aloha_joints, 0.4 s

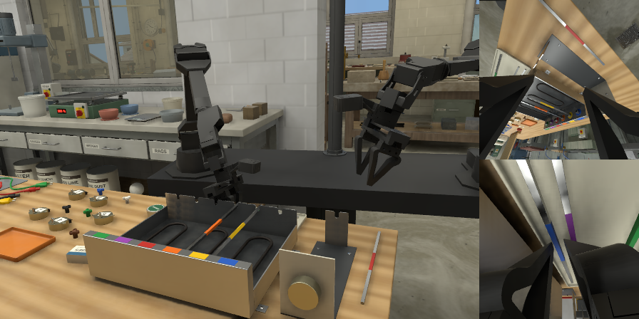R joints 32 17 120 24 26 -70, 391 -220 820, 17 32 -93, -98 17 -12, 15. L joints 37 32 59 13 71 -39, 488 92 989, 11 -35 -93, 96 28 1, 66. Camera 1230 69 1239, -91 -29 -28, -29 96 -5
[0.647, 0.553, 1.037, 0.229, 1.246, -0.681, 1.00, 0.556, 0.299, 2.094, 0.421, 0.460, -1.222, 0.23]

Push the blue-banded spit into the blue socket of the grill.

[0.647, 0.553, 1.037, 0.229, 1.246, -0.681, 1.00, 0.558, 0.299, 2.094, 0.424, 0.451, -1.220, 0.02]
